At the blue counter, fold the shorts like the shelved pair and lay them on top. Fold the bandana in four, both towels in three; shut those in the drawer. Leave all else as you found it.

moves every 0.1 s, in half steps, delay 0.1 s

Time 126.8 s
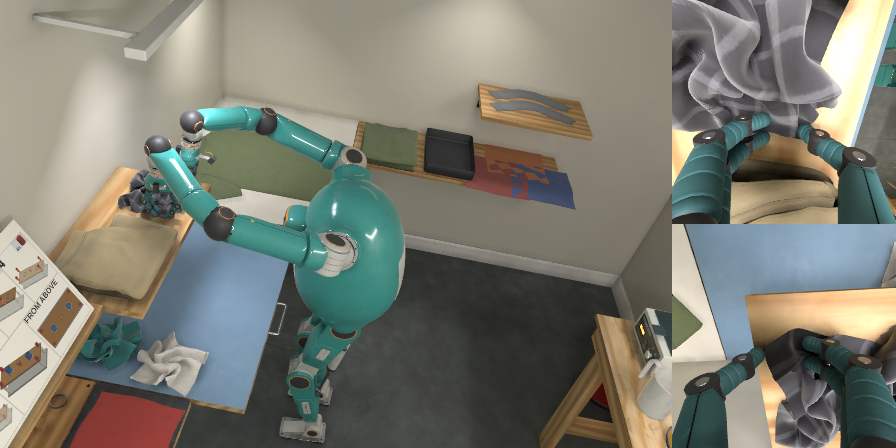C540 R419798630492600500486499401042t500470645i512528646m488529647e474764678 L406800589500600500599500486029t500524645i512477646m488477647e458762540

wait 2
Rt500505500i500496501m500495500 Lt500496500i500505500m500505500
hold
Rt500505500i500495500m500495500 Lt500496500i500505500m500505500
Rt500505500i500495500m500495500 Lt500496500i500505500m500505500
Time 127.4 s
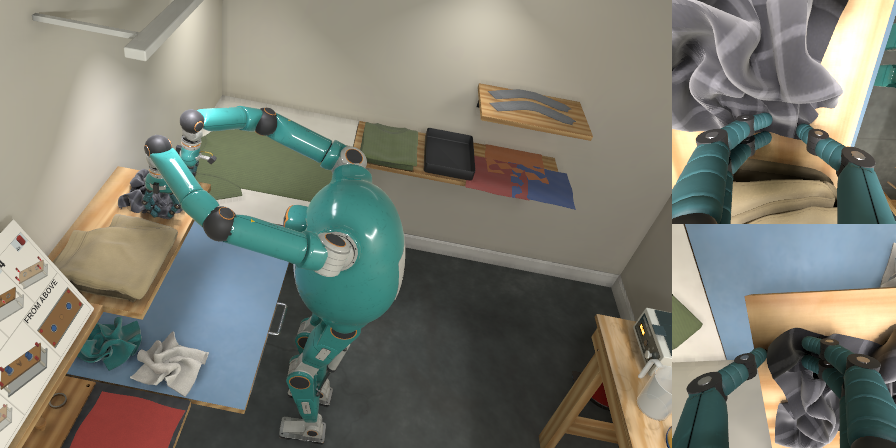C540 R419798630492600500486499401036t500473645i512527647m488526647e474764678 L406800589500600500599500486024t500522645i512480646m488480647e458762540

Rt500505500i500495500m500495500 Lt500496500i500505500m500505500
Rt500505500i500495500m500495500 Lt500496500i500505500m500505500
Rt500505500i500496500m500495500 L500506500t500496500i500505500m500505500
Rt500505500i500496500m500495500 Lt500496500i500505500m500505500
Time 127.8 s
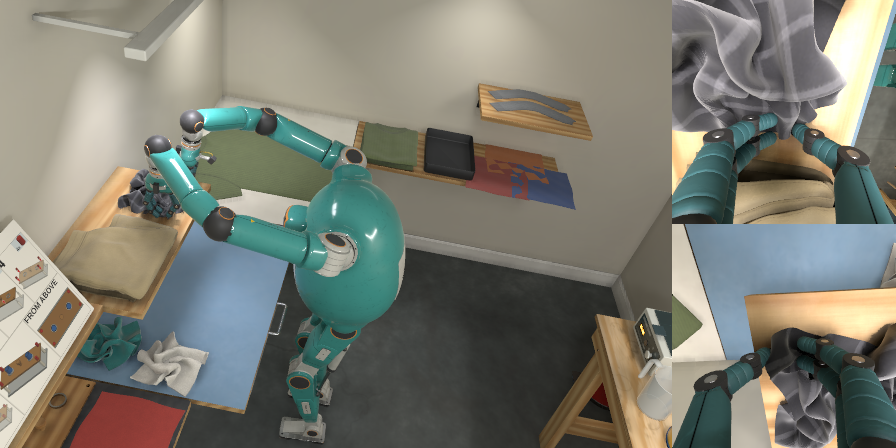C540 R419799630492600500486499401025t500479645i512522646m488521647e474764678 L406800589500600500599500486015t500517645i512486646m488485647e458762540

Rt500505500i500496501m500495500 L498504500t500496500i500504500m500505500
Rt500505500i500496501m500495500 Lt500496500i500505500m500505500
Rt500505500i500496501m500495500 Lt500495500i500505500m500505500
Rt500505500i500495500m500494500 Lt500495500i500505500m500506500
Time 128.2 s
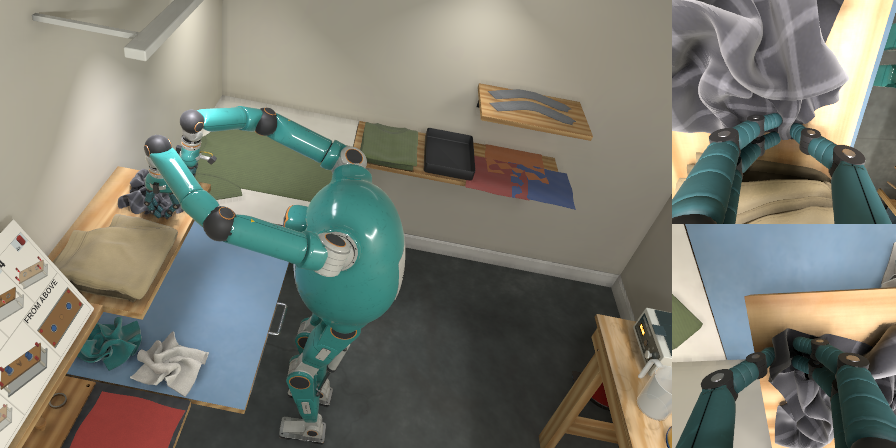C540 R419798630492600501486500401013t500486645i512517646m488515647e474764678 L406799589500600500599500486006t500514646i512491647m488491647e458762540

Rt500505500i500495500m500494500 Lt500494500i500505500m500506500
Rt500505500i500495500m500494500 Lt500494500i500506500m500506500
Rt500505500m500494499 Lt500499499i500506499m500506499
R498506500t500505500i500496500m500494499 Lt500496499i500503499m500504499
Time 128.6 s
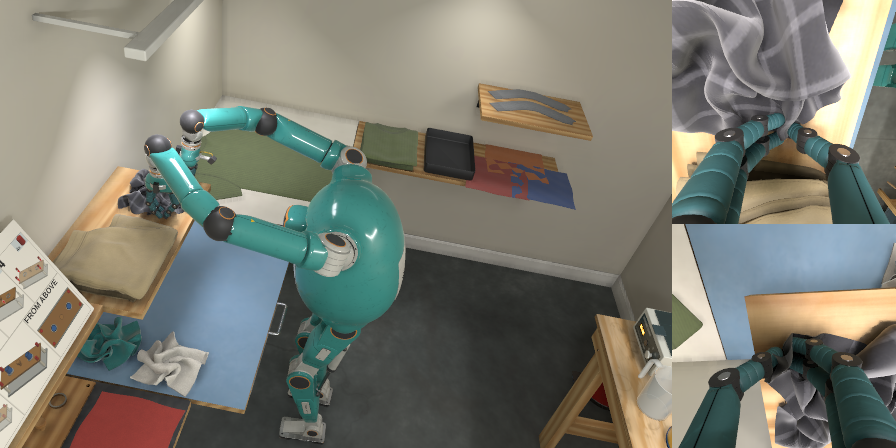C540 R419799630492600501486500401003t500491646i512512646m488510647e474764678 L406799589500600500599500486001t500512647i512493648m488494648e458762540

Rt500505500i500496501m500494500 Lt500487495i500509496m500510496
Rt500505500m500495500 L500506500t500478490i500515492m500516492
Ri500496500m500494499 Lt500473485i500520489m500521488
R498506500t500502499i500495500 Lm500519489
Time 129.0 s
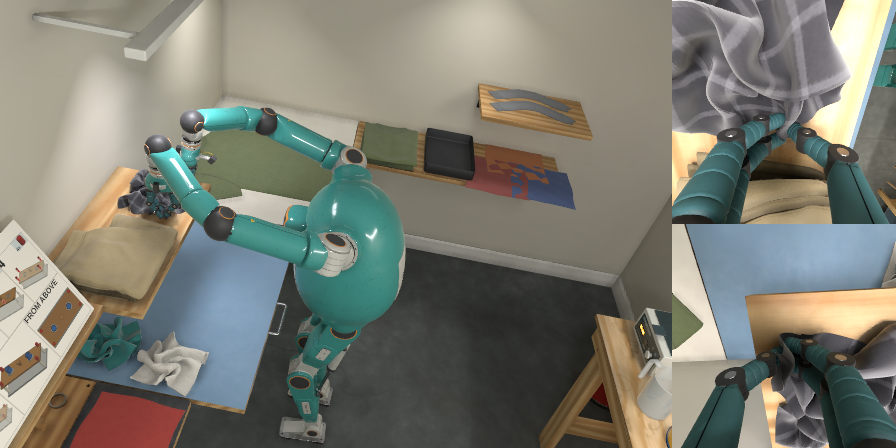C540 R419798630492600501486500401000t500494646i512507647m488506648e474764678 L407799589500600500599500486000t500510647i512495647m488496647e458762540

R500506500i500494500m500496499
R500504500t500503498i500499499m500496498
Rt500512495i500494497m500491496
Rt500520490i500488494m500484492
